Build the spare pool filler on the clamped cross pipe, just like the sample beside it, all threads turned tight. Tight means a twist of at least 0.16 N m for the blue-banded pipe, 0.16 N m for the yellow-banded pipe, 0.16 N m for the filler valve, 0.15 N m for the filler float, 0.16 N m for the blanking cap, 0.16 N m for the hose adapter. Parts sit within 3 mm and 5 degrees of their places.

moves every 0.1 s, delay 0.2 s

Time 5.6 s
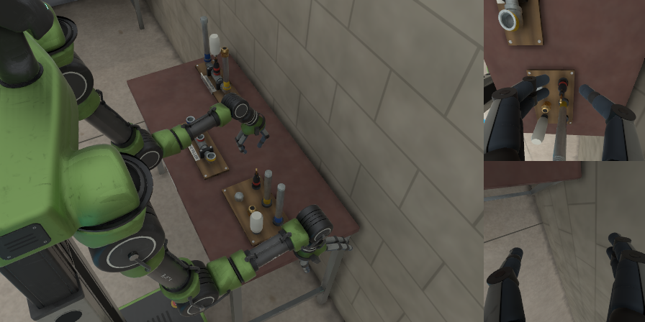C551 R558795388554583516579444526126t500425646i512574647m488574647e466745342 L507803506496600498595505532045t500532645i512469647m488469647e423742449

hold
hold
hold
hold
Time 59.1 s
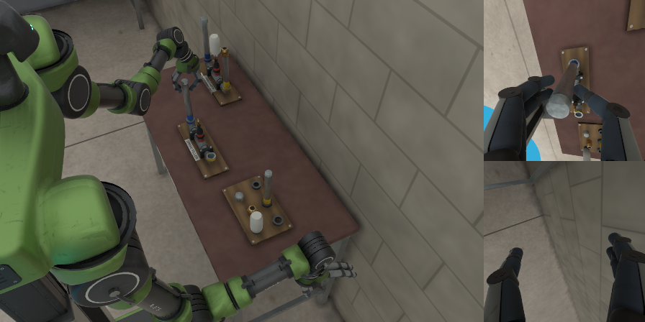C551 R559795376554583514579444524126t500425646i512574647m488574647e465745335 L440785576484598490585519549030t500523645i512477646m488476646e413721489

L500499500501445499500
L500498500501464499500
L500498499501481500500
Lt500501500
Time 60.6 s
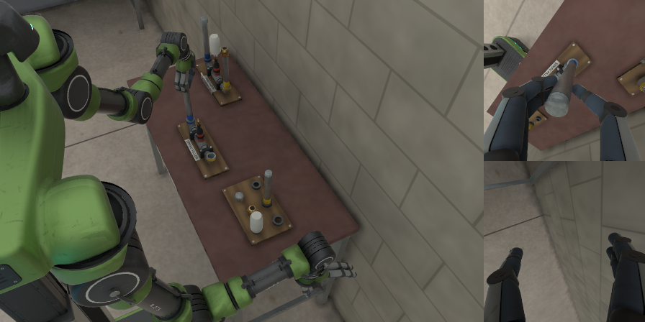C551 R559795376554583514579444524126t500425646i512574647m488574647e465745335 L440785576492598484542517589022t500521645i512482646m488482646e414724486

L500501497500548500500t500495499i500503499m500503499
L500500498500562500500t500487496i500509497m500508497
L500500498500570500500t500488496m500506497
L500499497500574500500t500487495i500509497m500508497
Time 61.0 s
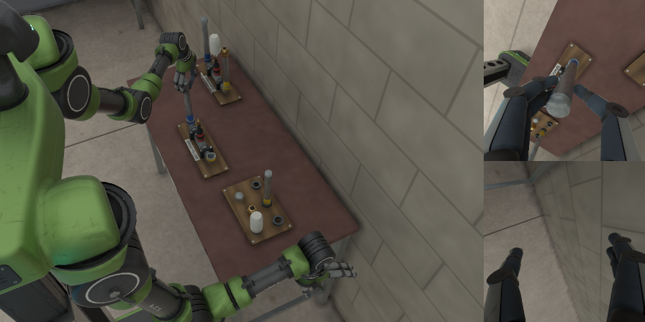C551 R559795376554583514579444524126t500425646i512574647m488574647e465745335 L440785576487598487569518570021t500522645i512483646m488485646e413723487

L499499497500575499500t500485494i500511496m500510496
L499499497500576499500t500483493i500513495m500512495
L499499497499576499500t500481492i500515494m500513494
L499498497499576500500t500479491i500517494m500515494
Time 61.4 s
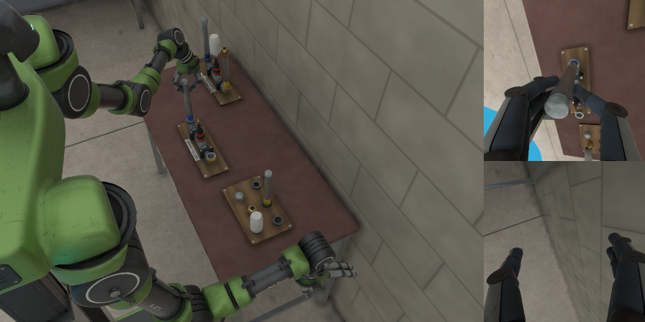C551 R559795376554583514580444524126t500425646i512574647m488574647e465745335 L440785576481598501598519499018t500520644i512484646m488486646e413718492

L498498497499576500500t500478490i500517493m500516493
L498498498499576500500
L498498498499577500500
L498498498500577500500
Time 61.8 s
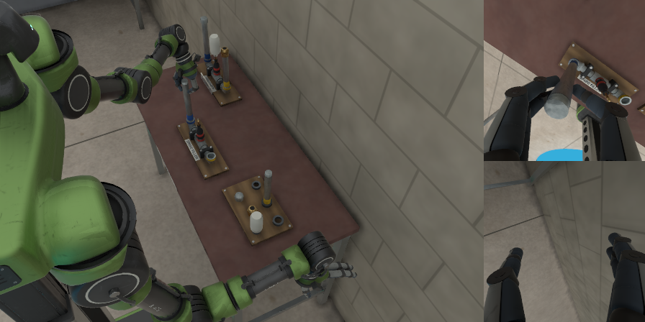C551 R559795376554583514579444524126t500425646i512574647m488574647e465745335 L440785576488598515565519426017t500519644i512485646m488486645e415710498

L498498498500576501500
L498498498500576501500
L498498499500576502500
L498498499500577501500
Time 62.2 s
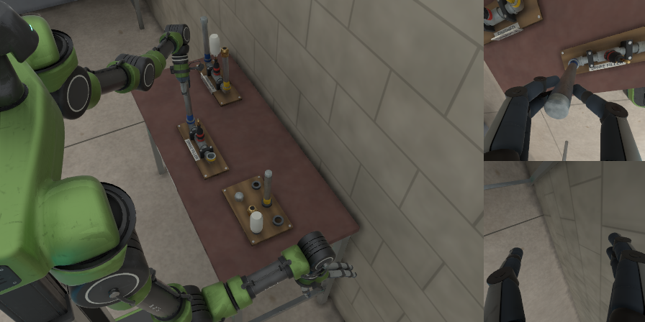C551 R559795376554583514579444524126t500425646i512574647m488574647e465745335 L440786576503598519488519403017t500519644i512485646m488486645e418704502

L498498499500576501500
L498498499501576501500
L499498499501576502500
L499498499502577502500
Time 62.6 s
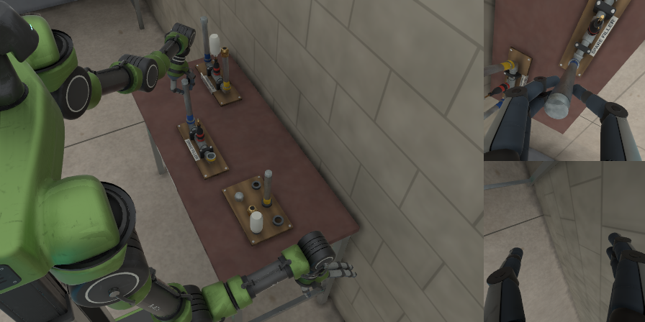C551 R559795376554583514579444524126t500425646i512574647m488574647e465745335 L439786576516598510419519444017t500519644i512485646m488486645e420708499

L499498499502577501500
L499498499502577501500
L500498499501576501500
L500498499502576501500
